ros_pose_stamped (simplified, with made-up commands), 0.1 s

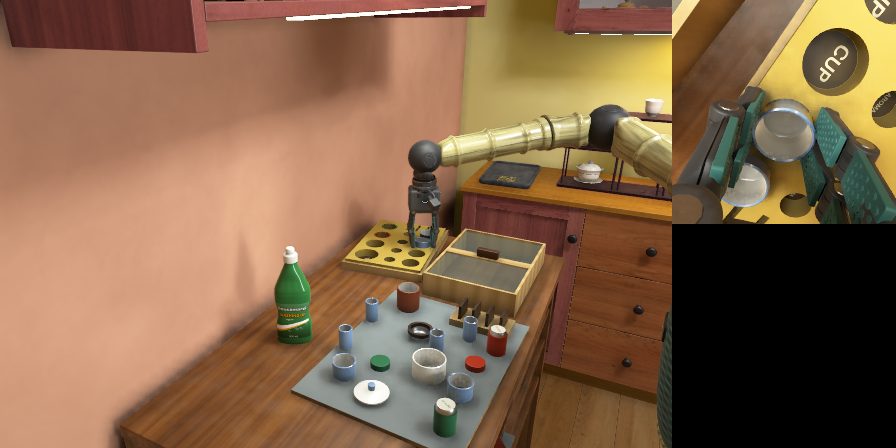R 788 -317 801, -1 -1 -100, 87 50 -1, 42. Camera 224 939 1408, 52 -77 -38, -83 -55 -2
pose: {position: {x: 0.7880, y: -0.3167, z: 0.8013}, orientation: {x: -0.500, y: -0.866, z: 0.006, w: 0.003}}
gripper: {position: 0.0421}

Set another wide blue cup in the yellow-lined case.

pose: {position: {x: 0.7885, y: -0.3152, z: 0.8019}, orientation: {x: -0.500, y: -0.866, z: 0.000, w: 0.005}}
gripper: {position: 0.0534}
